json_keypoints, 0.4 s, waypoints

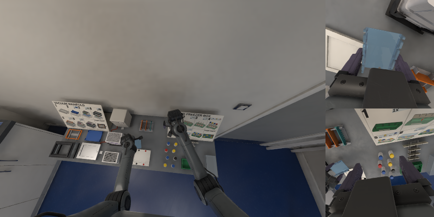R 462 -38 264, 0 0 -100, 0 -100 0, 94. L 343 270 53, 0 0 -100, 97 24 0, 80. Base. Camera 222 6 1038, 44 4 -89, 9 -100 0
{"right": {"points": [462.0, -38.4, 384.4, 461.9, 18.7, 264.5, 461.9, -95.3, 264.4]}, "left": {"points": [342.8, 270.1, 172.9, 391.5, 282.2, 53.1, 294.8, 258.4, 52.8]}, "base": [0.0, 0.0, 0.000]}

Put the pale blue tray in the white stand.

{"right": {"points": [461.7, -38.6, 384.4, 461.7, 18.4, 264.4, 461.7, -95.6, 264.4]}, "left": {"points": [284.4, 224.7, 186.4, 329.5, 229.3, 66.6, 240.3, 220.9, 66.2]}}
